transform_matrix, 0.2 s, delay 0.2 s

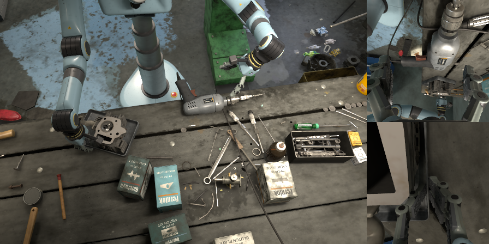R 654 -209 19, 0 -1 -100, 95 -32 0, 4. L 447 365 123, 1 -55 -83, 99 14 -8, 104. Camera 1063 176 1019, -45 0 -90, 5 100 -2
right matrix: 0.322 0.947 -0.001 0.654 0.947 -0.322 -0.011 -0.209 -0.011 0.003 -1.000 0.019; gripper: 0.004
left matrix: -0.162 0.987 0.009 0.447 0.823 0.140 -0.551 0.365 -0.545 -0.081 -0.834 0.123; gripper: 0.104

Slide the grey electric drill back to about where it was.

right matrix: 0.130 0.992 0.002 0.660 0.992 -0.130 -0.006 -0.182 -0.006 0.003 -1.000 0.019; gripper: 0.000
left matrix: -0.162 0.987 0.009 0.447 0.822 0.140 -0.552 0.366 -0.546 -0.082 -0.834 0.123
